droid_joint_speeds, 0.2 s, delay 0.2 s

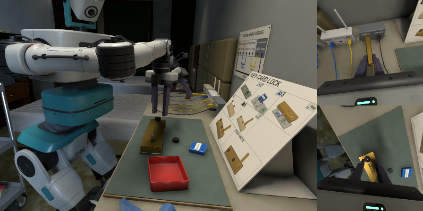R joints 92 -1 -83 90 -88 97 19, 371 81 89, 0 -1 -100, 96 -29 0, 42. L joints 108 92 -104 135 -117 75 61, 435 401 104, 55 15 -82, 26 -97 0, 21. Torso joints 237. Base. Camera 609 -606 344, -32 90 -30, 94 35 4

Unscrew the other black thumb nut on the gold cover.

[-0.02, 0.02, 0.02, 0.05, 0.00, -0.03, 0.15, 0.67, 0.00, 0.00, 0.00, 0.00, 0.00, 0.00, 0.00, 0.91, 0.000, 0.000, 0.000, 0.00]
